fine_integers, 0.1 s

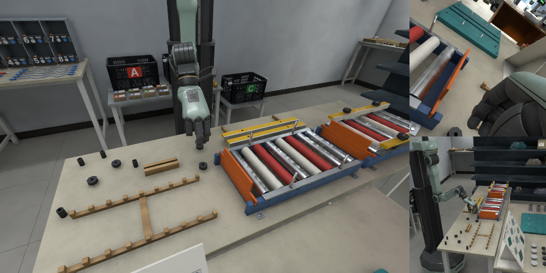R 509 65 119, -3 0 -100, 97 26 -3, 27, tips 19 33 148, 31 79 150, 8 79 150, -13 48 79. Base. Camera 1017 82 487, -81 0 -59, -1 100 2
50866,6531,11891,-19010,-24762,276,2678,1894,3330,14832,3087,7923,15001,845,7911,14962,-1333,4813,7941,0,0,0

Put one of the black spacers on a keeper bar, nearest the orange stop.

51832,452,10525,-19537,-24540,118,2686,1906,3289,14803,3089,7916,15003,842,7963,14894,-1331,4814,7952,-2,0,-3
